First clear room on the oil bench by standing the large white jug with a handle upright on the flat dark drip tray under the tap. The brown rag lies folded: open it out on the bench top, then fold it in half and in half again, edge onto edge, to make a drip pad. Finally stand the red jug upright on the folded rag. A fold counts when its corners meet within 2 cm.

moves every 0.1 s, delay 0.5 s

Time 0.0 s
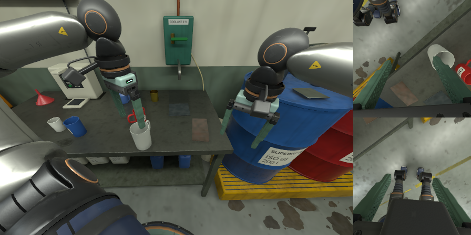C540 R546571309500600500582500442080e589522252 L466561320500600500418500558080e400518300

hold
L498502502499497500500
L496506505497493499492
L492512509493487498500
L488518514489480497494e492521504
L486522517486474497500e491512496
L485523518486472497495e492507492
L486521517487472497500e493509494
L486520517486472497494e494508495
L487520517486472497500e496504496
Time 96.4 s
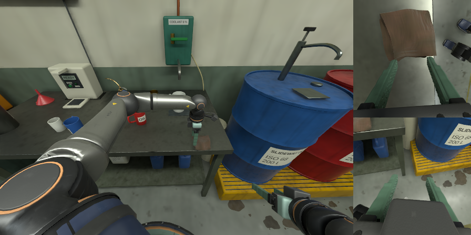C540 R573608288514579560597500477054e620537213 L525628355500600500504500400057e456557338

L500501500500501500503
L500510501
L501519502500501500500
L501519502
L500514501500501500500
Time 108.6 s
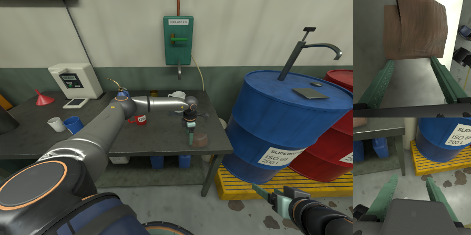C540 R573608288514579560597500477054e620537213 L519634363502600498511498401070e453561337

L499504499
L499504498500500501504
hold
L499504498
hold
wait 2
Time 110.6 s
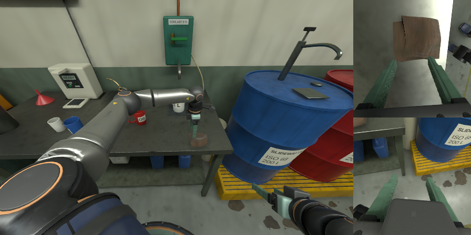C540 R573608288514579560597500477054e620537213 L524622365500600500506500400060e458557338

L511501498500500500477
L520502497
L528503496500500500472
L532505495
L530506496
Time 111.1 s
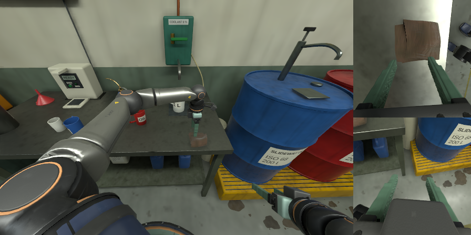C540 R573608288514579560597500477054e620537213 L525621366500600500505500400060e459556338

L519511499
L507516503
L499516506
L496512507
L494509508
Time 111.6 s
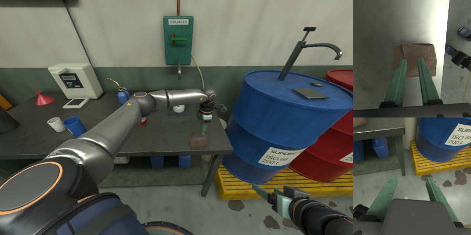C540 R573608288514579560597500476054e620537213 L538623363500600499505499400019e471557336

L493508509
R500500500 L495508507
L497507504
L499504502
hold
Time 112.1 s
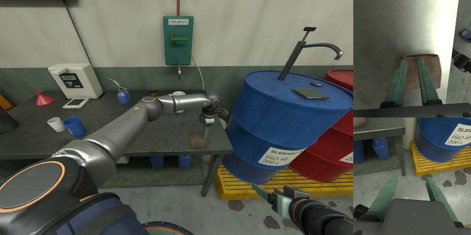C540 R573608288514579560597500477054e620537213 L541630365500600499505499400019e477560334

hold
hold
L500494500
L500488499500502500503
L498485496500509500500
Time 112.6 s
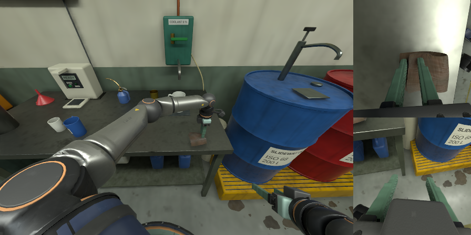C540 R573608288514579560597500477054e620537213 L539633368500600500505500400019e477562334

L496485493501518500503
L495490491501526499500
L494497489500531500504
L494500489500533500500
L494500488500534500504
L495499488500534500500
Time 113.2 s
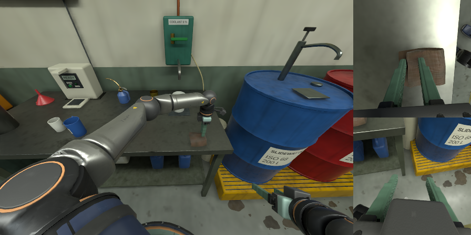C540 R573608288514579560597500477054e620537213 L538628367500600500496500400025e475560334

L494500489500534500504
L495500489500534499500
L494500489500534499504
L494499488500534500500
L494500488500533500500
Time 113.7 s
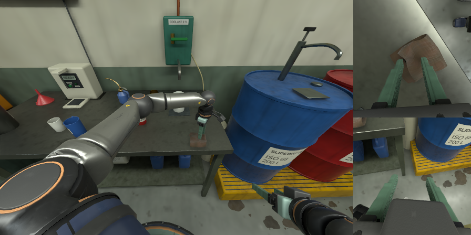C540 R573608288514579560597500477054e620537213 L535626361500600500441500419033e469559336

L496500490500527500500
L496500493500520500500
L498500496500511500500
L499500498500504500503
hold
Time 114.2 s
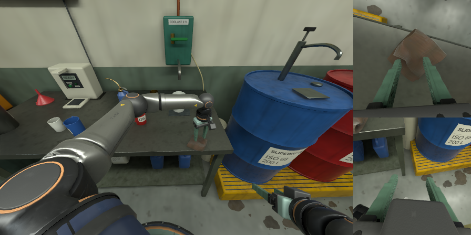C540 R573608288514579560597500477054e620537213 L532626355500600500405500470041e463558337

hold
hold
hold
L501494500
L500489500500501500496
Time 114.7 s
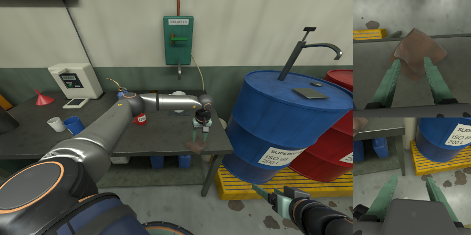C540 R573608288514579560597500477054e620537213 L531626352500600500400500495044e461558337

L496487498500507500500
L492489497500513500495
L489494495500520499500e486492501
L487498494500524499494e487495501
L486501493500525500500
L486502493500525500494
L486503493500526500500
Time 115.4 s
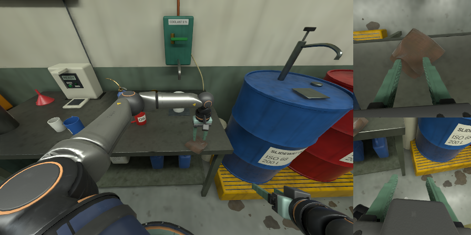C540 R573608288514579560597500477054e620537213 L530623352500600500400500499040e460557337

L487505494501524500500
L492511496500516500500
L497515499500508500500
L500515501
L501513501
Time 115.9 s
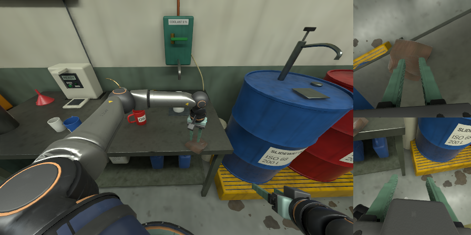C540 R573608288514579560597500477054e620537213 L524621349500600500409500541024e453555338

L501510502
L502508503
L503507503
L503506503
L502504503
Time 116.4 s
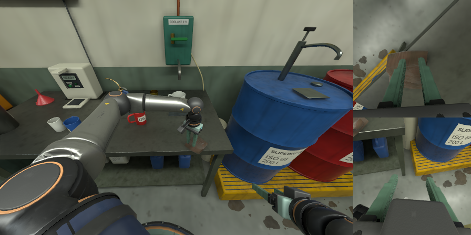C540 R573608288514579560597500477054e620537213 L520627347500600500422500563024e449557337

L502502503500500500497
L503501504
L503501504
hold
L501500500500500500496
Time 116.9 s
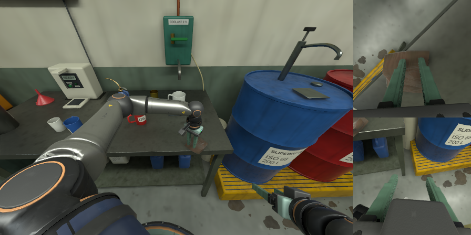C540 R573608288514579560597500477054e620537213 L521631349500600500422500563024e451559337

L500500500
L500500500500500500503
hold
hold
L498501502500498500500
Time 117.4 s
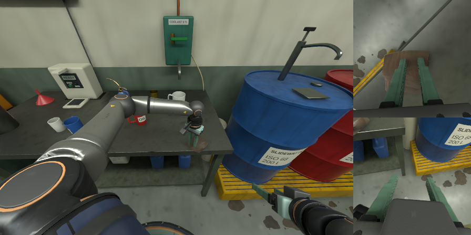C540 R573608288514579560597500477054e620537213 L522632350500600500422500563021e453560337

L496502505500496500500
L492502507500493500500
L490501507500490500500
L488500507500488500500
L487500507500487500500
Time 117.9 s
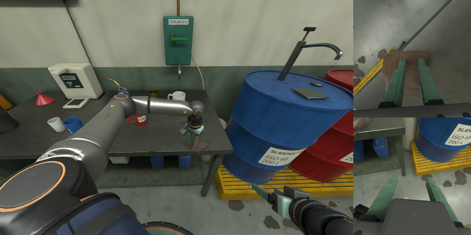C540 R573608288514579560597500477054e620537213 L522632350500600500422500563022e453560337

L487500506500486500500
L487500504500486500500
L488500503500486500500
L488500502500485500500
L489500502499485501500
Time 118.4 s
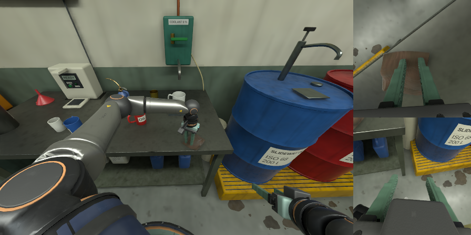C540 R573608288514579560597500477054e620537213 L517633354500600500413500548022e449560337

L489500502499485501500
L490500502500486500500
L491500501500489500500
L495500501500494500500
hold
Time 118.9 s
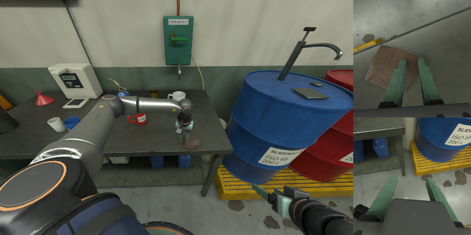C540 R573608288514579560597500477054e620537213 L510633356500600500403500523022e443560336

hold
L500500500500500500500
R499500501 L500499500
R497501505500501502500 L500494500
R494502511499502505496 L500488500500501500500
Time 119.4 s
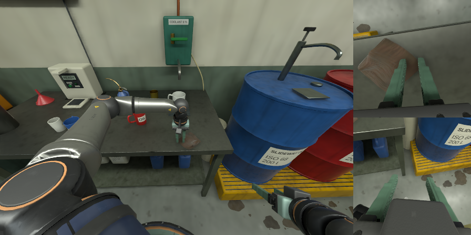C540 R573608288514579560597500477054e620537213 L506633357500600500400500504022e439560335

R487503521499504509500 L504482502500504500500
R480504532499506514494 L508481505500510500497
R474505541498507518500 L515487510500517500500e517493504
R471505546498508520496 L520496513500523500500e522495504
R470505548498509521500 L523500514501527500500
R469506549498509522496e483514533 L523501514501528499496
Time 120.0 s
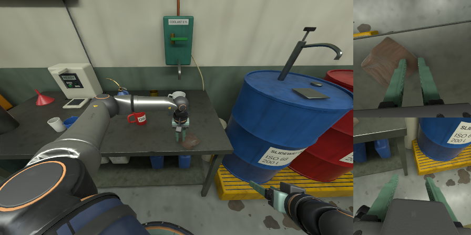C540 R571608291512580559597505474050e620538215 L506629357500600500400500505022e438559336

R469505549498509522500 L523500514501527499500
R469505549498508522496 L523502514501526499500
R470505549499508521500 L523507514501523500500
R473506546499508519500 L520514513500518500497
R478510537499506514500 L514515509500510500500
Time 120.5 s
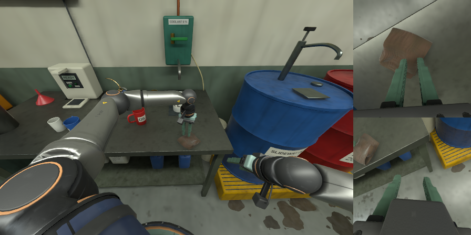C540 R556611314492583555584535460039e614543232 L516625363499600500409500542015e448556337

R482515529500504509496 L508513506
R486518522501502505500 L503507503
R490520518
R493518513500500500500
R495513508
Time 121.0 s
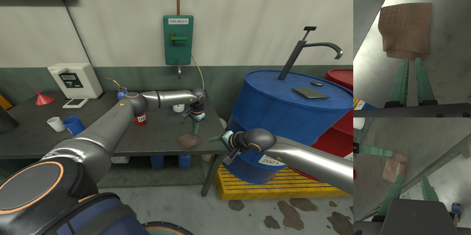C540 R540613339469578555559561447035e602553248 L527628369500600499433501574012e463558337

R498506504 L500500500
R500502501
hold
hold
L500502500
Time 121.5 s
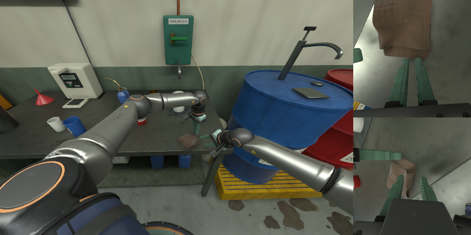C540 R534623349466576555553564445031e592562256 L529631370500600499434500575012e467560336

L500507500
L500509500
L500508500
L500506500
L500504500
hold
